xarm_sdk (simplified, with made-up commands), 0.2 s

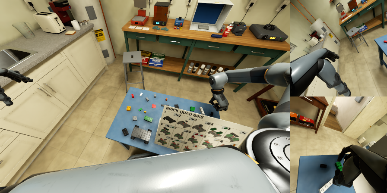R 396 -548 110, 1 0 -100, -91 -41 -1, 15, tips 18 25 108, 26 68 109, 6 44 75, -13 41 67. L 433 471 413, 1 0 -100, -100 0 -1, 96, tips 17 13 122, 29 -106 123, 6 -107 125, -18 -107 121. Base. Head -7 55. Camera 122 -9 718, 57 -7 -81, -13 -99 0
right.set_servo_cartesian([395.9, -547.9, 110.3, -179.5, -0.2, -65.8])
right.set_gripper_position(129)
right.move_thumb(17.7, 24.9, 107.5)
right.move_index(25.9, 68.1, 108.9)
right.move_middle(5.6, 43.8, 75.1)
right.move_ring(-13.1, 40.5, 67.1)
left.set_servo_cartesian([433.2, 471.4, 413.1, -179.4, 0.0, -90.2])
left.set_gripper_position(850)
left.move_thumb(16.9, 12.7, 122.0)
left.move_index(29.1, -106.0, 123.5)
left.move_middle(5.6, -106.9, 124.6)
left.move_ring(-18.0, -107.0, 121.0)
base.move(0.0, 0.0, 0.0)
head.move(-7.3, 54.6)

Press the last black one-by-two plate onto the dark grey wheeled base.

right.set_servo_cartesian([389.1, -574.8, 74.2, -179.3, -0.3, -56.6])
right.set_gripper_position(128)
right.move_thumb(17.6, 24.8, 107.5)
right.move_index(25.8, 68.2, 109.0)
right.move_middle(5.6, 43.8, 75.6)
right.move_ring(-13.1, 40.6, 67.3)
left.set_servo_cartesian([433.7, 471.4, 412.9, -179.4, 0.0, -90.1])
